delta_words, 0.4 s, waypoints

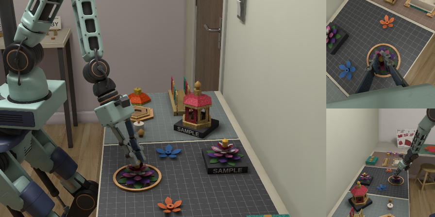R -82 642 1083, 41 86 -29, -59 1 -81, 18. Camera 716, 0 41 91, 100 1 0

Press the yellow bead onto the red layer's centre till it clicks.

R right 0 open 10
